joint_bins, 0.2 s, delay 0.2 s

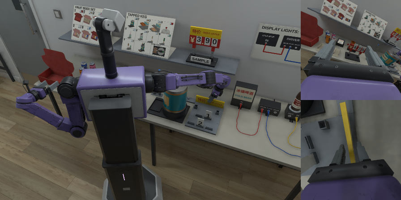R joints 61 80 77 51 118 71 -131, 377 -655 827, 15 29 -94, 89 -45 0, 38. L joints -9 -4 -90 138 62 133 -83, 245 427 1156, 90 -43 -7, -40 -89 20, 94. Torso joints 834. Base. Camera -895 -188 1977, 75 0 -66, -4 -100 -4

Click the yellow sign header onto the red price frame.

128 128 128 128 128 128 128 0 128 128 128 128 128 128 128 255 128 128 128 128
